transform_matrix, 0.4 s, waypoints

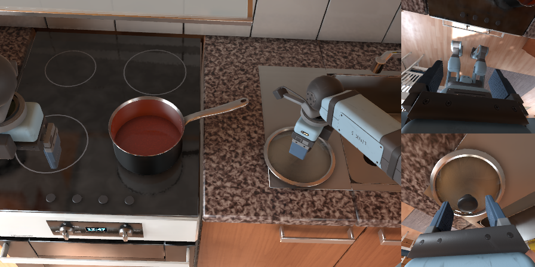R 651 -480 71, 0 0 -100, 83 -55 0, 66. L 427 68 319, 0 0 -100, 0 -100 0, 94. Camera 33 -193 928, 59 -3 -81, 1 -100 5
right matrix: 0.551 0.835 0.003 0.651 0.835 -0.551 0.002 -0.480 0.003 0.001 -1.000 0.071; gripper: 0.066
left matrix: 1.000 0.000 0.000 0.427 0.000 -1.000 0.000 0.068 0.000 0.000 -1.000 0.319; gripper: 0.094

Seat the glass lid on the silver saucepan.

right matrix: 0.551 0.834 0.005 0.651 0.834 -0.551 0.001 -0.480 0.004 0.003 -1.000 0.048; gripper: 0.063
